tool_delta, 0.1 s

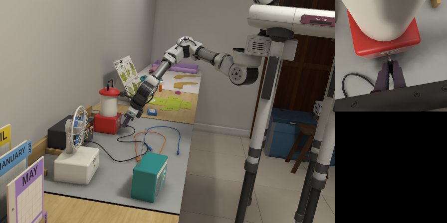R -153 539 1532, -40 88 26, 15 -21 97, 10. Base. Camera 1367, 3 28 96, 99 -11 0

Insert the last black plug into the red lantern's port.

R506500502500500500490 B500500500
